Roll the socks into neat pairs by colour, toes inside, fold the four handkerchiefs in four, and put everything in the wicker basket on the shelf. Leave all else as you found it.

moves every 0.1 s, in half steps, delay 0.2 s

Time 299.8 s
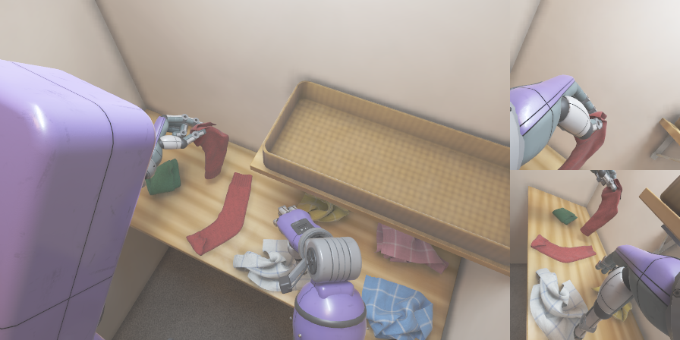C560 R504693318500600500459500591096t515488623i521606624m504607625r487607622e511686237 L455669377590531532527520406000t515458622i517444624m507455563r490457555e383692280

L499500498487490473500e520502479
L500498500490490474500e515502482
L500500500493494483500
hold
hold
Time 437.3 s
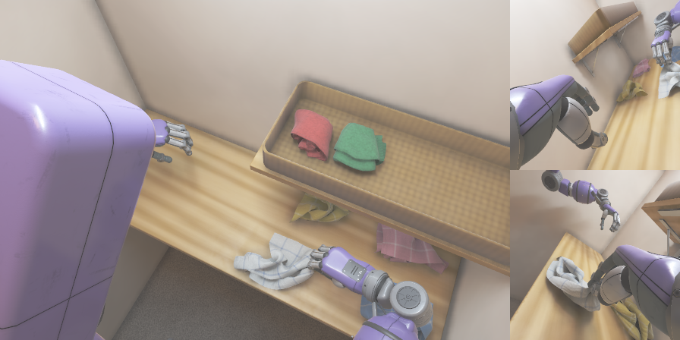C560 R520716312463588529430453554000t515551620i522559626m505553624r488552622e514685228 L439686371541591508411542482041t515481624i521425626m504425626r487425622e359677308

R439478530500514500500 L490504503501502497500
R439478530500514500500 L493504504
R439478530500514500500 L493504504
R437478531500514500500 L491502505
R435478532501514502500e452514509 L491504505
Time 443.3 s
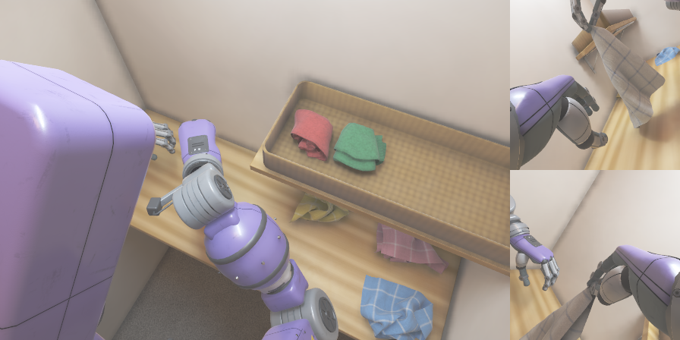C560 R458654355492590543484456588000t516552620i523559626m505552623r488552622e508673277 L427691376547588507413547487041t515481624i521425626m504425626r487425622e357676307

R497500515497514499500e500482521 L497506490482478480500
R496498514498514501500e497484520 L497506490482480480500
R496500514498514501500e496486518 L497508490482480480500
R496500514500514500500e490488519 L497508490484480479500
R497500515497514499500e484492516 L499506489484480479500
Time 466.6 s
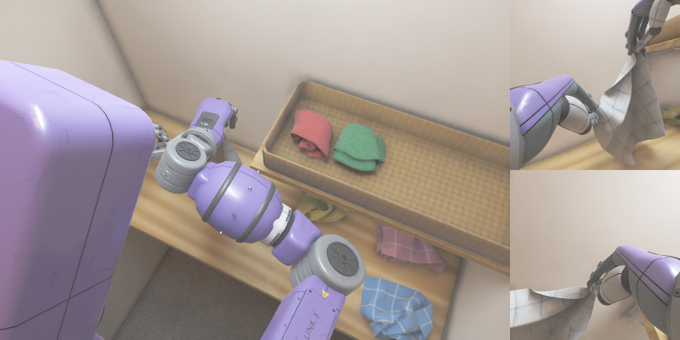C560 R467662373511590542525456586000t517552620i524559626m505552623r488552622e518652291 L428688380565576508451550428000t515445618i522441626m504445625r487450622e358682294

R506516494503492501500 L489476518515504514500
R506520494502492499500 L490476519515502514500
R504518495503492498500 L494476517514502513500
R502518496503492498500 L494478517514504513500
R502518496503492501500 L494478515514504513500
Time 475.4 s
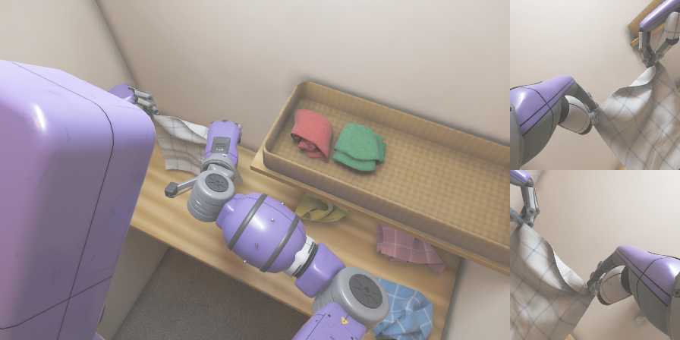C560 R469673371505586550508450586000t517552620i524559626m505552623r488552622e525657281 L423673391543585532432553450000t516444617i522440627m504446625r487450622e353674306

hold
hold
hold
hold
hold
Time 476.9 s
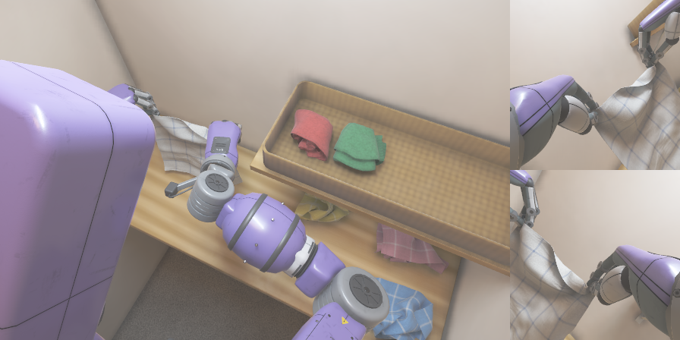C560 R469673371505586550508450586000t517552620i524559626m505552623r488552622e525657281 L423673391543585532432553450000t516444617i523440627m504446625r487450622e353674306

hold
hold
hold
hold
hold
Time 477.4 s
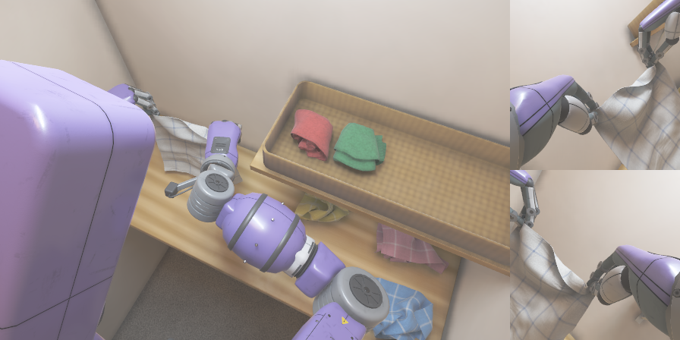C560 R469673371505586550508450586000t517552620i524559626m505552623r488552622e525657281 L423673391543585532432553450000t516444617i523440626m504446625r487450622e353674306

hold
hold
hold
hold
hold
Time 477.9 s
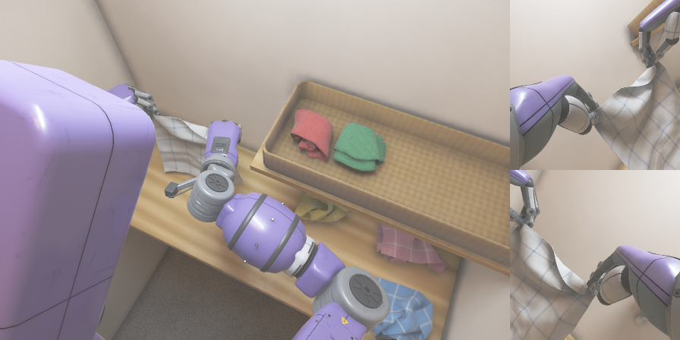C560 R469673371505586550508450586000t517552620i524559626m505552623r488552622e525657281 L423673391543585532432553450000t516444617i523440627m504446625r487450622e353674306

hold
hold
hold
hold
hold
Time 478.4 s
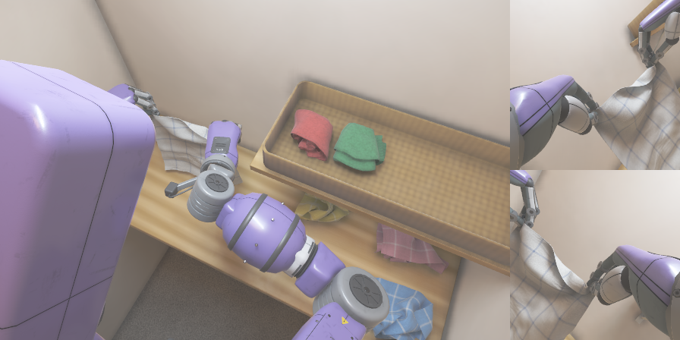C560 R469673371505586550508450586000t517552620i524559626m505552623r488552622e525657281 L423673391543585532432553450000t516444617i523440626m504446625r487450622e353674306

hold
hold
hold
hold
hold
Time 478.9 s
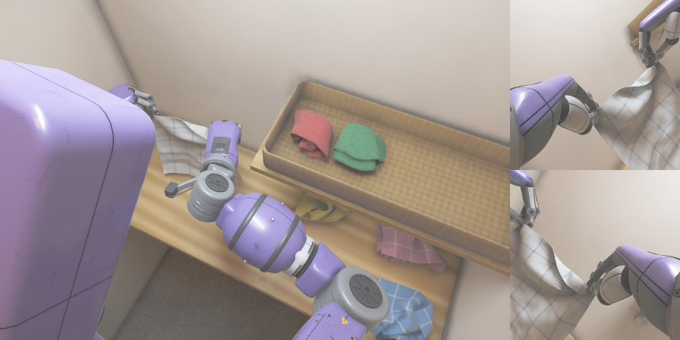C560 R469673371505586550508450586000t517552620i524559626m505552623r488552622e525657281 L423673391543585532432553450000t516444617i523440626m504446625r487450622e353674306

hold
hold
hold
hold
hold
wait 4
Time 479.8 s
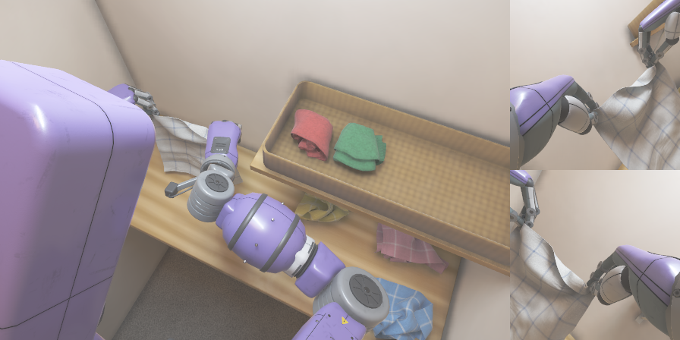C560 R469673371505586550508450586000t517552620i524559626m505552623r488552622e525657281 L423673391543585532432553450000t516444617i523440626m504446625r487450622e353674306

hold
hold
hold
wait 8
R506500515500508500500 L508500518
R512498530500518500500 L513498536
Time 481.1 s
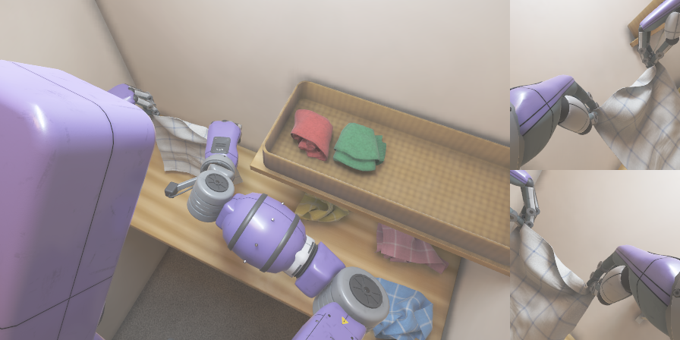C560 R469673371505586550508450586000t517552620i524559626m505552623r488552622e525657281 L423673391543585532432553450000t516444617i523440626m504446625r487450622e353674306

R515498540500524500500 L518498547
R515498540500524500500 L517498546
R514496538500522500500 L517496543
R513498532500520500500 L514498538
R503506510 L505506513
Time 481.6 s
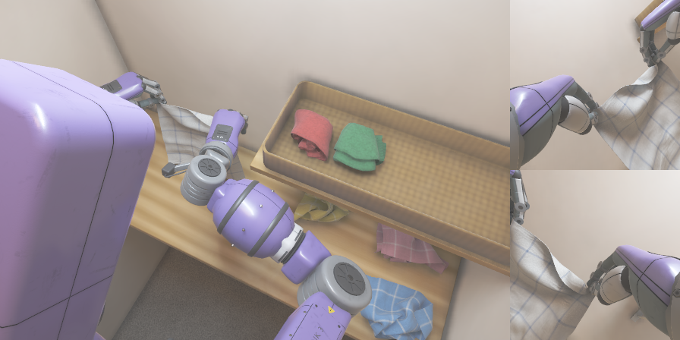C560 R472673379513587548523450584000t517552620i524559626m505552623r488552622e519658286 L426673401543585531432553450000t516444617i523440626m504446625r487450622e357673313

R494516485 L493516488
R488520470502498499500 L488520470
R488520467502496499500e511512482 L487520468
R489520469500494500500 L488520470
R489522469500494500500 L488522470500502500500
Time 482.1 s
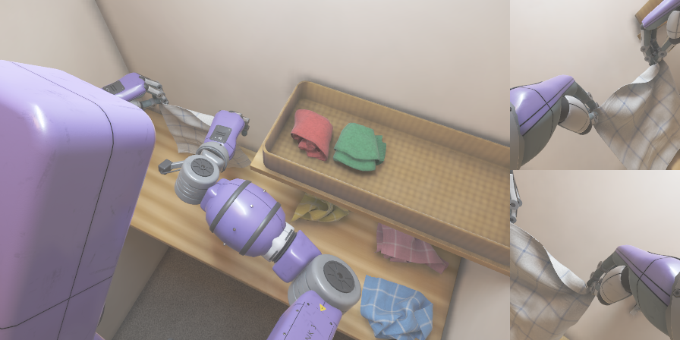C560 R471676377515586548527449582000t517552620i524559626m505552623r488552622e516660286 L426676399543585532432553450000t516444617i523440626m504446625r487450622e357673312

R487528464500492500500 L486526467
R484532459500490500500 L483532461500502500500
R485534458500486500500 L483534457
R485536458502486499500e521512468 L484534459499502498500
R486536460502486499500 L484536459502502499500
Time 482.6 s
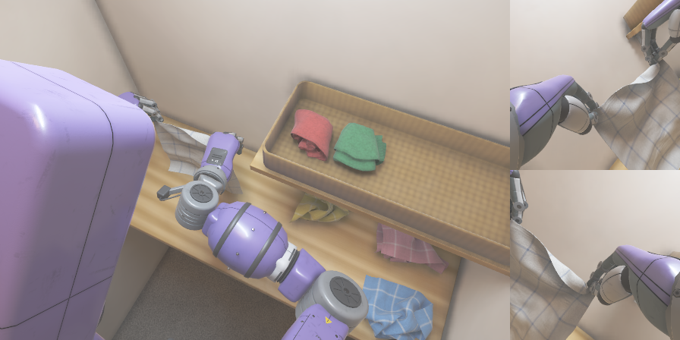C560 R468683368511586549520449584000t517552620i524559626m505552623r488552622e519665279 L422683390543584531431553451000t516444617i523440626m504446625r487450622e353676302

R486536460500486500500 L484536459502502499500
R484540456500482500500 L483540457500502500500e496512447
R486540455500480500500 L484540459
R487542457500480500500 L484542459500502500500
R487544457500480500500 L483546457
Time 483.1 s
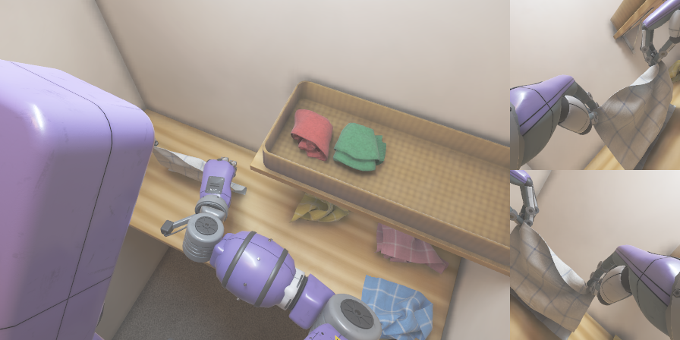C560 R464693357505586551507448585000t517552620i524559626m505552623r488552622e524667270 L418692380545584531431554452000t516444617i523441626m504446625r487450622e351679289

R485544458503480501500e521506463 L483544457501502497500
R484544456503480501500 L483544457501504497500
R487542457500480500500 L484542459
R488540459500480500500 L485540460
R492526474 L490526474
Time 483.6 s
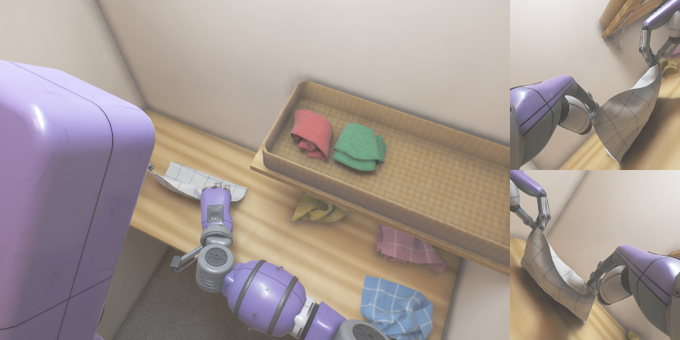C560 R460703347496585553494447585000t517552620i524559626m505552623r488552622e528669262 L414703370546583531431556454000t516444617i523441626m504446625r487450622e350680278

hold
R500500500500498500500
hold
R501500502
hold
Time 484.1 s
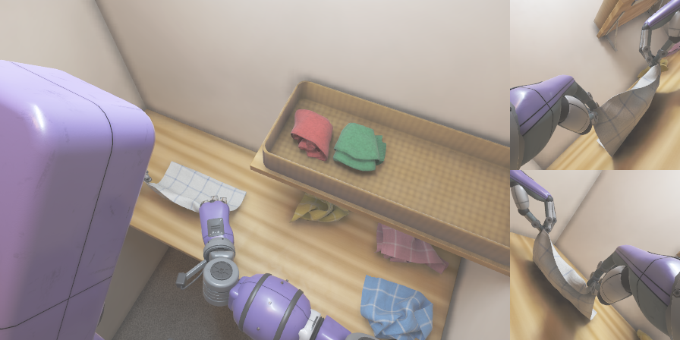C560 R459707342492585552487447584000t517552619i524559626m505552623r488552622e530670257 L412707365546583531431556454000t516444617i523441626m504446625r487450622e350680272

hold
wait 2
Re491514484
Re479532466
R499500498e470540455
Re467540454
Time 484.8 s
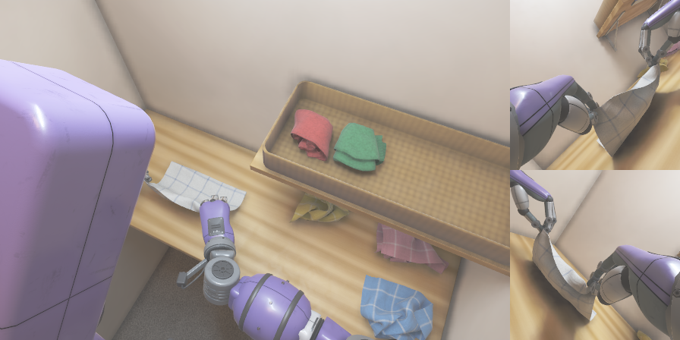C560 R459707343492585552487447584000t517552619i524559626m505552623r488552622e530671256 L412707366546583531431556454000t516444617i523441626m504446625r487450622e350680272

Re463538454
Re460534458
hold
hold
hold
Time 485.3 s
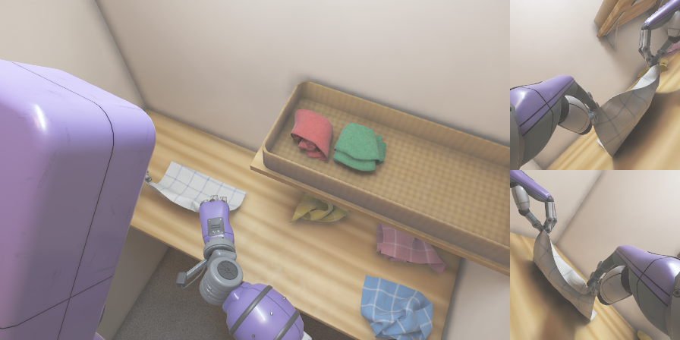C560 R459707342492585552487447584000t517552619i524559626m505552623r488552622e521681244 L412707365546583531431556454000t516444617i523441626m504446625r487450622e350680272

hold
R499502498 L499502498
R494514485500494500500 L494514485
R490526471500486500500 L489526472500502500500
R490532462501480502500 L486532462502502499500
R490532462501480502500 L486530462502502499500
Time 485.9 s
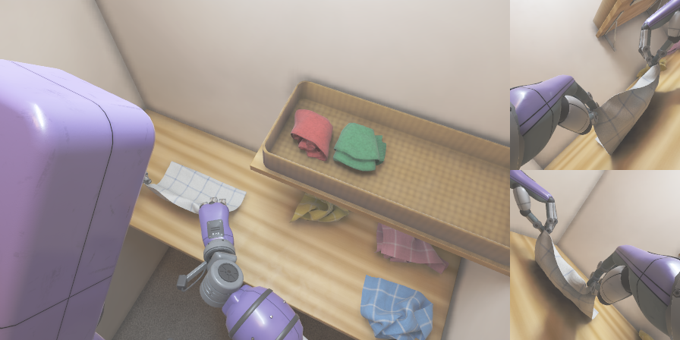C560 R458710340490585552483447583000t517552619i524559626m505552623r488552622e521681242 L411710363546583530431555454000t516444617i523441626m504446625r487450622e351680269

R488534463500480500500 L487532464
R487532464500480500500 L487534464500502500500
R488534463500480500500 L484534463
R488532463501480502500 L484532463499502498500
R491528468501482502500 L487528468
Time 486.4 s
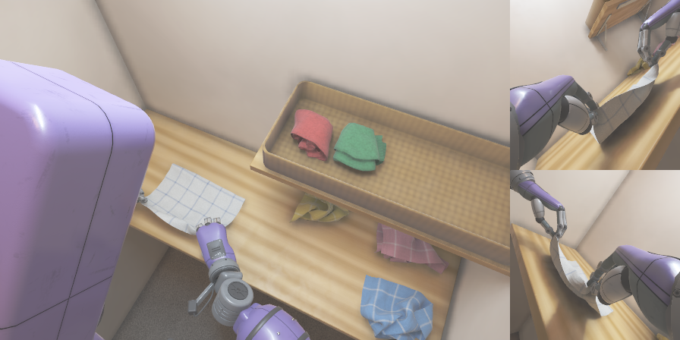C560 R454718330481585550469447579000t517552619i524559626m505552623r488552622e525679235 L407718353547583531430556456000t516444617i523441626m504446625r487450622e353680260

R490524474500486500500 L490524474
R492520477500488500500 L491520475500502500500
R491522475500488500500 L491520475
R493522476500488500500 L491520475
R491520475500486500500 L491522475
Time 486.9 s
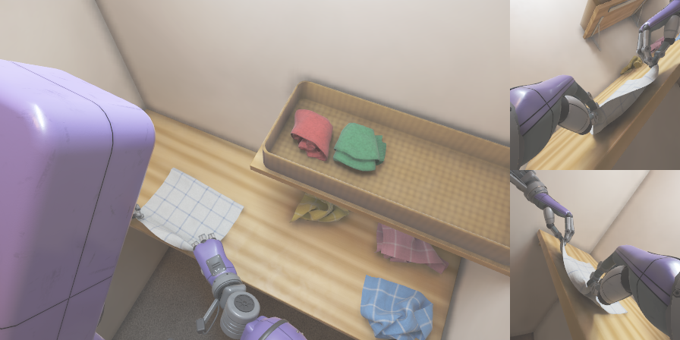C560 R452723323475584548461446574000t517552619i524559626m505551623r488552622e526678232 L404723347548582530430557456000t516444617i523441626m504446625r487450622e354679255

R492520477501486502500 L491522475
R492520477501488502500 L490520478500502500500
R496514484500492500500 L494512485
hold
hold
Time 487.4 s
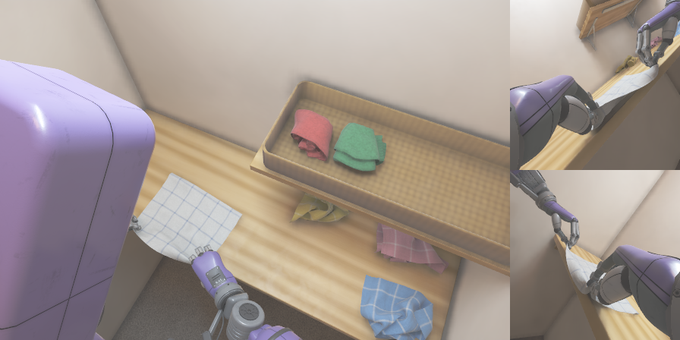C560 R449729317469584545453446569000t517552619i524559626m505551623r488552622e525678228 L402729340549582529430557457000t516444617i523441626m504446625r487450622e356679250

hold
hold
R504480511500506500500 L504482511500498500500
R508462523500510500500 L508464523
R511452528500512500500 L512452530500498500500
R511454528500512500500 L512452530500498500500
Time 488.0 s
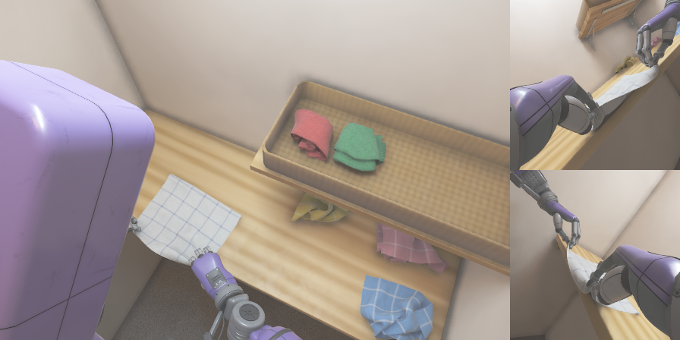C560 R450728318470584545453446570000t517552619i524559626m505551623r488552622e526678229 L402728341549582530430557457000t516444617i523441626m504446625r487450622e356679250

R511454528500512500500e517488530 L514452529500496500500
R511452531500512500500 L514454529
R510452534500518500500 L513454532500496500500
R512450537500522500500 L514450538500494500500
R513452539499524498500 L514452538501494502500
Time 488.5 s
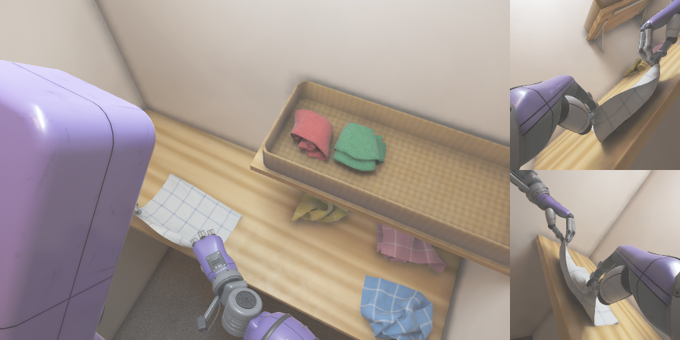C560 R453716325475584548461446574000t517552619i524559626m505551623r488552622e530675235 L405716348548583531431556455000t516444617i523441626m504446625r487450622e352678254

R514452540499526498500 L515452540499494503500
R512450541500526500500 L516450541498494501500
R511452540500526500500 L515450540500492500500
R513450539500526500500e477508541 L515450540500492500500
R514450540500526500500 L516450541499494503500
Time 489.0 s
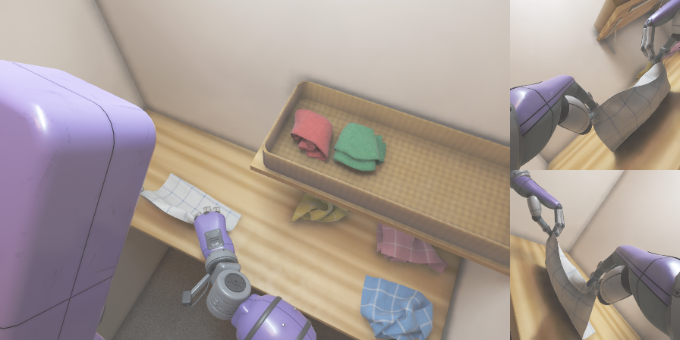C560 R457702336487585552479447582000t517552619i524559626m505551623r488552622e526677244 L410702359545583532433555451000t516444617i523440626m504446625r487450622e347677265

R514450545497524499500 L518450545499494503500
R516450548497522499500 L520450548498494501500
R517448550500522500500 L520450548500494500500
R520448551500522500500 L520448551500494500500
R518448552500522500500e474490560 L521448550498494501500
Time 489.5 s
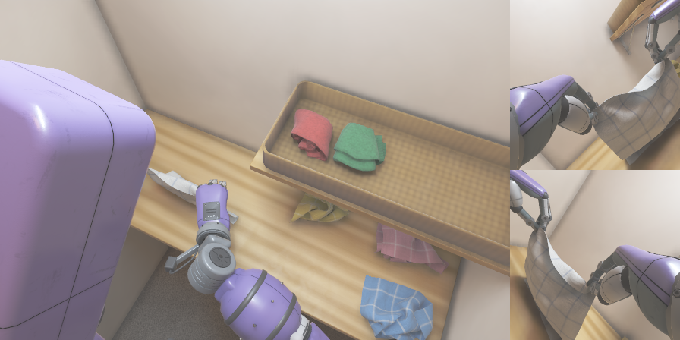C560 R460691346497585552495448585000t517552619i524559626m505551623r488552622e521678254 L414691369542584534435554447000t516444617i523440626m504446625r487450622e347678276

R519446554499522498500e474484563 L521446553498492501500
R518448552499522498500e470482561 L520448551499492503500
R518448552500522500500e469482559 L521448550501494502500
R519460549500520500500e472482552 L520460548500494500500
R518470547498518501500 L520470548498494501500
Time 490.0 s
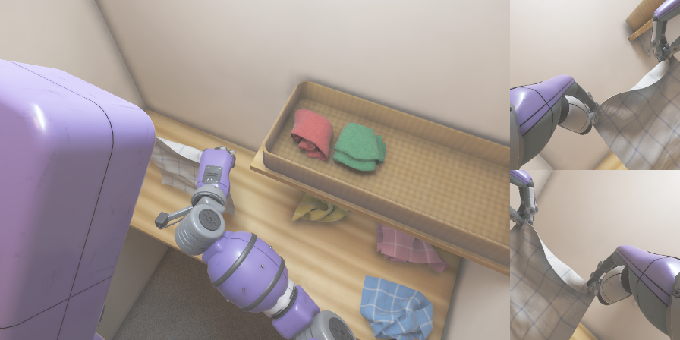C560 R466676361508586551513448585000t517552619i524559626m505551622r488552622e513675271 L419676384538585536438552442000t516444617i523440626m504446625r487450622e352677297

R517474550498518501500 L520474548498492501500
R517474550500518500500 L520474548499492503500
R518474552500520500500 L519476549498492501500
R518478547500518500500 L518478547500494500500
R514486538500512500500 L516486537500496500500
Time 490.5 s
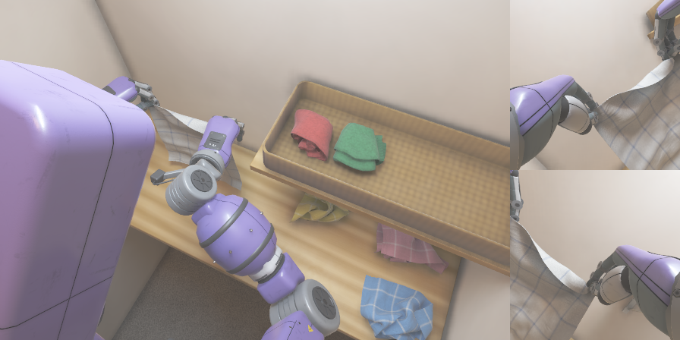C560 R471669372515586548526449582000t517552619i524559626m505551622r488552622e507671281 L424669395535586537440551438000t516444617i523440626m504446625r487450622e357675309

R511496528 L513496527
R510502522500502500500e501488511 L512502521500498500500
R510504522 L510502522
R510504522500502500500 L510504522501498502500
R509504520500502500500 L507504521
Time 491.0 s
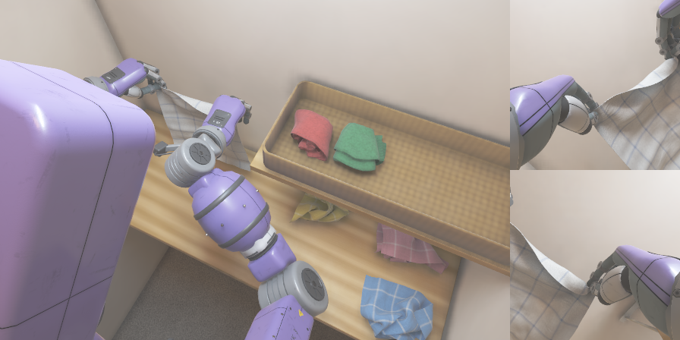C560 R474666381519587546534450580000t517552619i524559626m505550622r488552622e503667287 L428666404534586537442550436000t516444617i523440626m504446625r487450622e362673317

R505500513 L505502513
hold
hold
hold
hold
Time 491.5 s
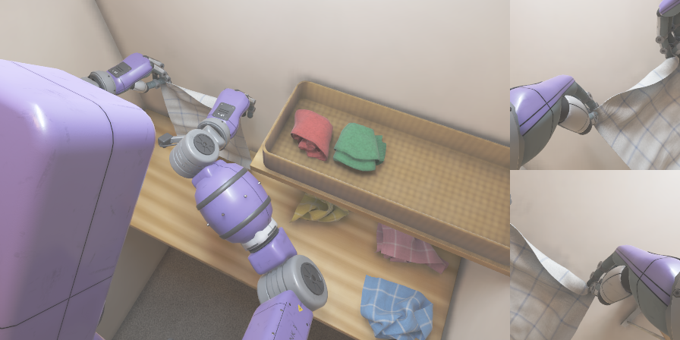C560 R476667386520587546535450579000t517552619i524559626m505550622r488552622e503665289 L429667409533587538442550436000t516444617i523440626m504446625r487450622e365672320

hold
hold
hold
hold
hold
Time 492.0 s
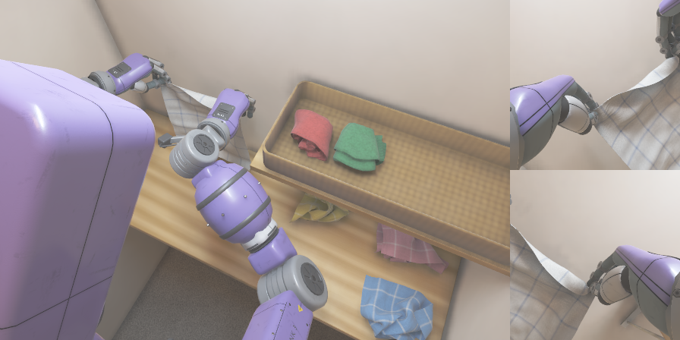C560 R476667385520587546534450579000t517552619i524559626m505550622r488552622e503665289 L429667408533587538442550436000t516444617i523440626m504446625r487450622e365672320

hold
hold
hold
R489502472502496499500 L487502473e490512478
R477504444502490499500 L476504445501504497500
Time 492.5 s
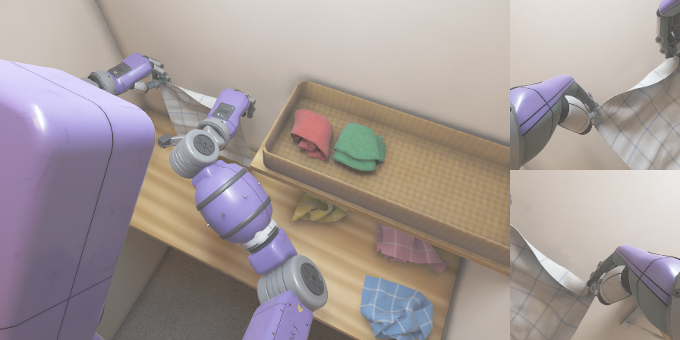C560 R476667385520587546534450579000t517552619i524559626m505550622r488552622e503665289 L429667408533587538442550436000t516444617i523440626m504446625r487450622e365672320

R469506425502488499500 L468506426
R469504425502488499500e518524462 L468502426502506499500
R470508430502488499500e519522464 L468504431502506499500
R471508432502488499500e517522465 L470506434
R470508430502488499500e512524464 L470508430501504497500
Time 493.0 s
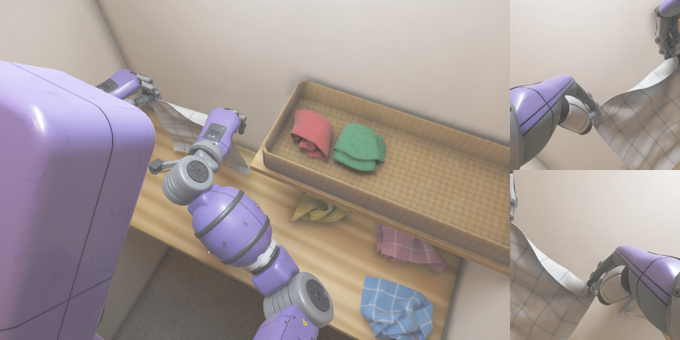C560 R470667373517586549528448581000t517552619i524559626m505551622r488552622e506671282 L424668396535586538441551437000t516444617i523440626m504446625r487450622e358675309

R471504432502486499500e512520464 L470504430501506497500
R474506434504480500500e525516456 L471506436504508495500
R478510437509474500500e542514444 L474510439505510493500
R481510437512470500500e551508436 L476510438507510492500
R481510437512468500500e552504434 L477510439507510492500
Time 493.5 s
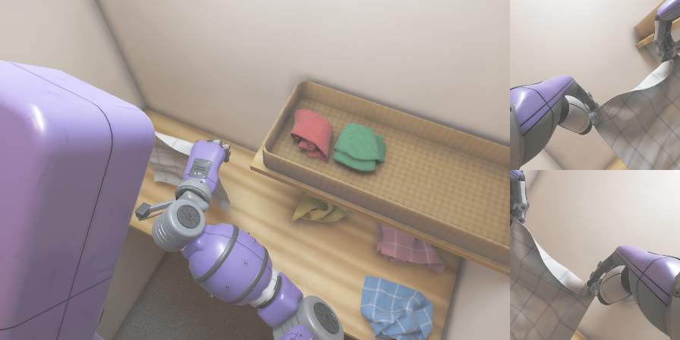C560 R463669355511584553517446582000t516552619i524559626m505551622r488552622e510676272 L416669378539584538440554442000t516444617i523440626m504446625r487450622e348677292

R481508437512468500500t505528481e550498435 L475510440508510491500
R480510440512468500500e550494435 L474510441508510491500
R481510437512468500500e552488434 L475510440508510491500
R482510439512468500500 L476510442507510492500
R485512449508472502500 L480514449505508493500
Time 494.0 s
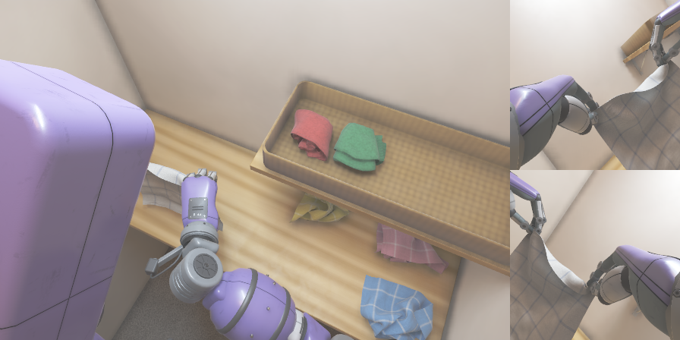C560 R457671340495578563495437578000t516553619i524559626m505551622r488552622e523676256 L410671363549578540440563451000t516445618i523441626m504446625r487450622e345676270

R485516458505476502500 L483516457502508496500
R488518463503480501500 L486518462501508497500
R488518463503480501500 L485518465501508497500
R488516463503480501500 L486516462501506497500
R489518465503482501500 L487518464501506497500
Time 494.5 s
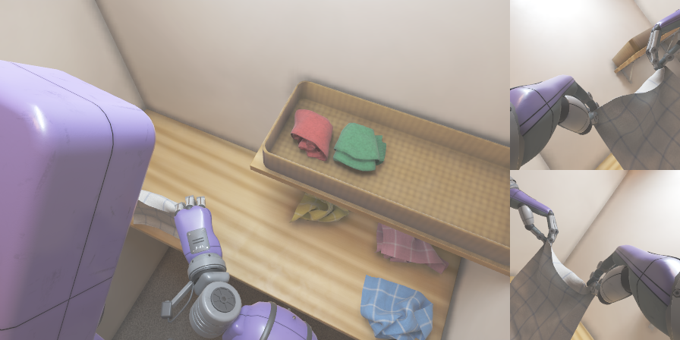C560 R453674327480573565478432570000t516553619i524559626m505551622r488552622e532673242 L405674350556573539440568458000t516445618i523441626m504446625r487450622e347674255

R493522479500486500500 L492524477498504501500
R496530493496492500500 L496530493498502504500
R498532501495496498500 L500532500496502505500
R500534500492498498500e505496504 L500532500496502505500
R499532498494496497500 L501530497497500506500
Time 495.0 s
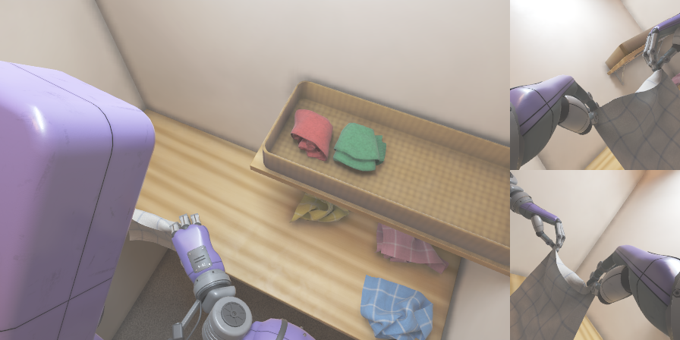C560 R450679320471573562469431566000t516553619i524559626m505551623r488552622e535670235 L403680343557573537439568461000t516445618i523441626m504446625r487450622e350674247

R500530500494496497500 L500530500497500506500
R500518500m500493496 L500518500
R500506500 L500508500
hold
hold
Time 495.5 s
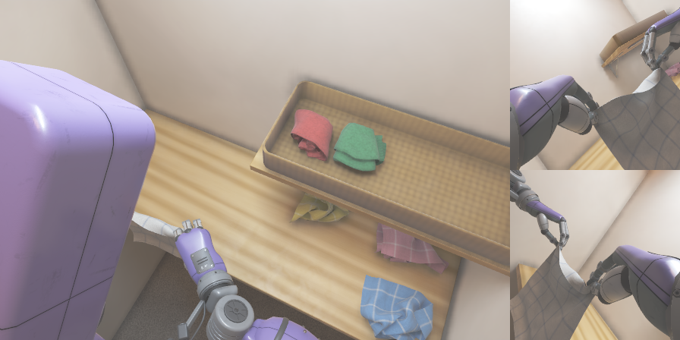C560 R450687320471577557466436569000t516553619i524559626m504551623r488552622e536669235 L403687343555576535435565459000t516445618i523441626m504446625r487450622e351674247

hold
hold
hold
hold
hold
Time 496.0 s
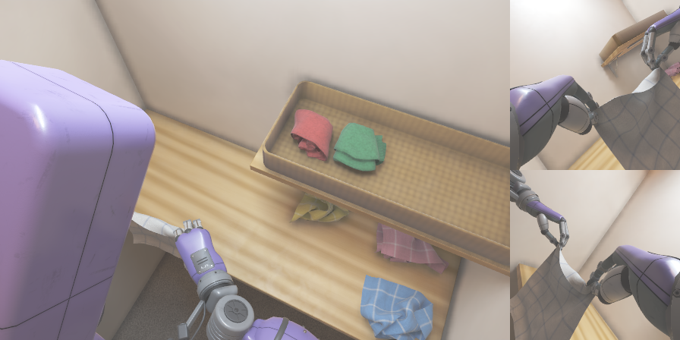C560 R450687320471577557466436568000t516553619i524559626m504551623r488552622e536669235 L403687343554576534435564459000t516445618i523441626m504446625r487450622e351674247

hold
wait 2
R507504517495504498500 L508504518497498506500
R515508535488506495500 L515506535493496511500
R519508546484508493500 L519508546492496514500
R518508545484508493500 L517508546492498514500
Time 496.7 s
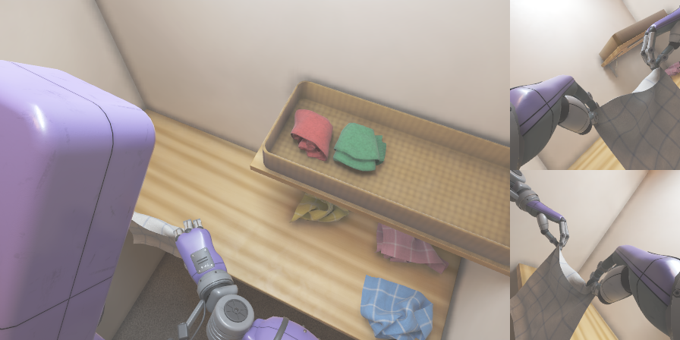C560 R451688322473578556466438570000t516553619i524559626m504551623r488552622e536669239 L404688345552578534434562458000t516444618i523441626m504446625r487450622e348674251

R519508542484508493500 L518508545492498514500
R519510542485510494500 L517510543490496515500e492508562
R517518543484516495500 L519518542490494515500
R515528542482520496500e482504545 L518526540490492515500
R514532540481524495500 L518532540488492516500
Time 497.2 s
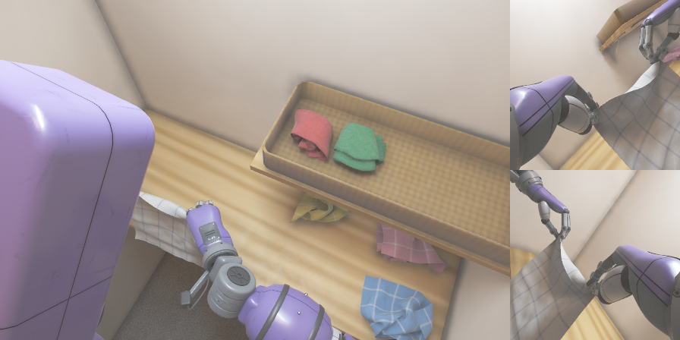C560 R456691333482587547469450581000t516553619i524559626m504551622r488552622e536667251 L408691356541587528428549451000t516444617i523440626m504446625r487450622e345676267

R515532540481524495500 L520534539488490516500
R516532541481524495500 L520532539488490516500
R516534541482524496500 L520532539487492514500
R515534542482526496500 L519532542488492516500
R515534542482526496500 L518534540488492516500
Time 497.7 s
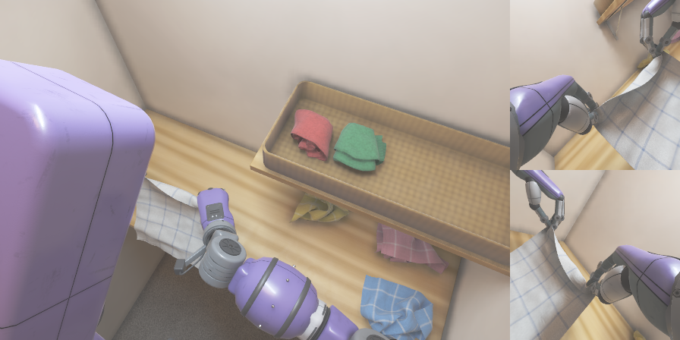C560 R460699343493594534485466593000t516554619i524560626m504551622r488552622e529669262 L412699366527594521427534441000t516444617i523440626m504446625r487450622e349679281

R516536541480526497500e465502540 L519538538487488514500
R517542539479526500500e464502539 L522544538487486514500
R517544539480528502500e462504535 L522544538487484514500
R517548539480528502500 L522546538487484514500
R518544540482528501500 L521544537486484512500
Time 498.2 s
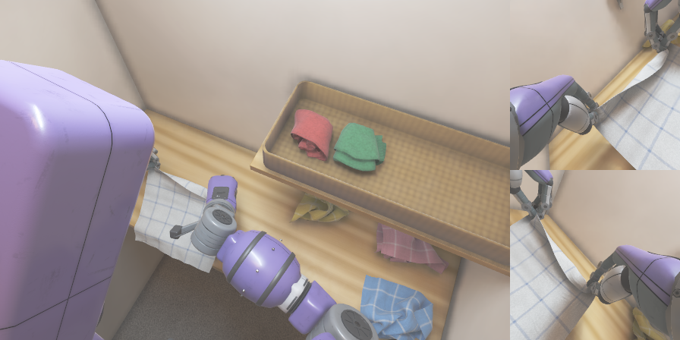C560 R464708352500598519504481598000t516554619i524560626m504551622r488552622e521670269 L416708375514598513429519432000t516444617i523440626m504446625r487450622e355681292

R516542537482526501500 L520542535486484512500
R511526524489516501500 L513526523
L505510509498496504500
hold
hold
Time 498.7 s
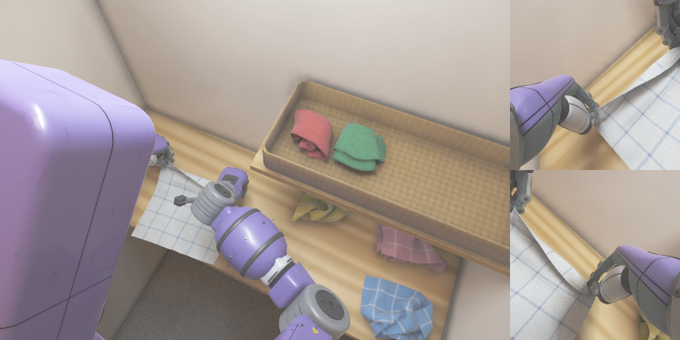C560 R468719360501600503526497596000t516554619i524560626m504551622r488552622e511671277 L421719384503600502437503422000t516444617i523440626m504446625r487450622e367683302

hold
hold
hold
R505510509497506502500 L504510511494496506500
R508522518492510502500 L508520523489494509500
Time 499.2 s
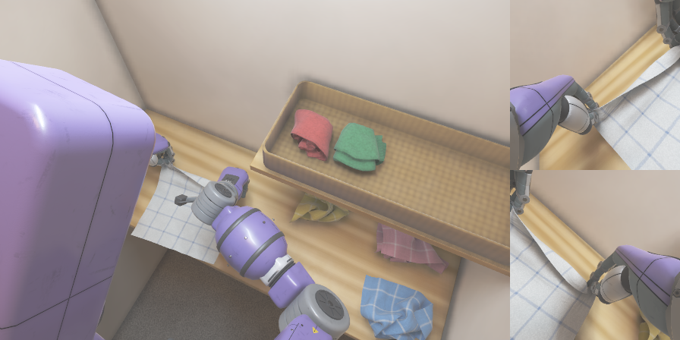C560 R468719360501600504526496596000t516554619i524560626m504551622r488552622e512671277 L421719384502600502438503422000t516444617i523440626m504446625r487450622e367683302

R512528525490510503500 L512526530485492511500
R512526525492508502500 L512528530485492513500
R511522519492508502500 L510524522486494512500
R508520514490506503500 L507522517487494510500
R508520514490506503500 L503520514488494507500
